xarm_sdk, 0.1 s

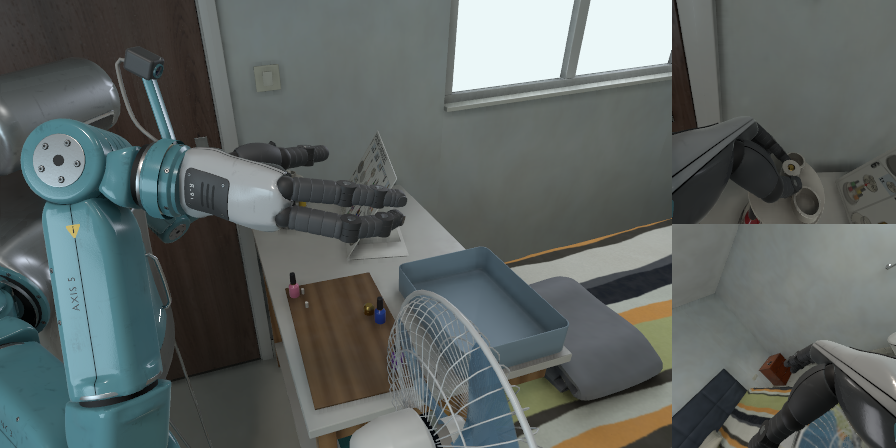R 521 -299 641, 86 48 -18, 48 -87 -6, 96, tips 15 -12 123, 21 106 124, 4 106 125. L 344 780 186, 70 34 -63, 43 -90 0, 11, tips 15 -27 124, 15 -62 126, 7 -45 63. Base. Camera 507 -663 805, 0 87 -50, 100 -3 -5
right.set_servo_cartesian([520.5, -298.7, 640.9, -161.7, -79.1, 10.9])
right.set_gripper_position(850)
right.move_thumb(15.0, -12.0, 123.1)
right.move_index(21.2, 105.6, 124.2)
right.move_middle(4.0, 106.3, 125.3)
left.set_servo_cartesian([344.0, 780.5, 185.8, 179.8, -51.1, 25.8])
left.set_gripper_position(102)
left.move_thumb(14.8, -27.0, 124.2)
left.move_index(15.3, -62.0, 125.6)
left.move_middle(6.9, -45.0, 63.3)
base.move(0.0, 0.0, 0.0)

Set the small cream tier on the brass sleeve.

right.set_servo_cartesian([520.5, -298.8, 641.0, -161.7, -79.1, 10.8])
left.set_servo_cartesian([343.5, 781.1, 175.1, 179.8, -51.1, 25.8])
left.set_gripper_position(0)
left.move_thumb(16.3, -40.1, 120.6)
left.move_index(17.4, -48.4, 121.4)
left.move_middle(6.9, -45.0, 63.2)
base.move(-0.3, -0.1, 0.0)
